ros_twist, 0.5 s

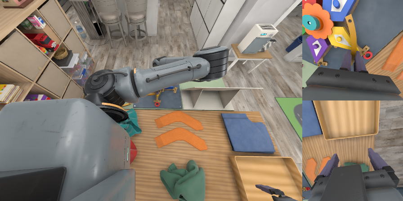R 628 -158 221, 14 2 -99, -2 -100 -2, 94. L 239 490 84, 0 0 -100, 36 -93 0, 14. Base. Head 86 63. Camera 164 63 781, 3 45 -89, 100 -7 0

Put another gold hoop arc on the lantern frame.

right_twist: {linear: {x: 0.000, y: 0.000, z: 0.000}, angular: {x: 0.00, y: 0.00, z: 0.00}}
right_gripper: {position: 0.094}
left_twist: {linear: {x: 0.193, y: -0.045, z: -0.034}, angular: {x: -0.01, y: 0.01, z: 0.27}}
left_gripper: {position: 0.000}
cmd_vel: {linear: {x: 0.000, y: 0.000}, angular: {z: 0.000}}
head: {pan: 0.00, tilt: 0.00}
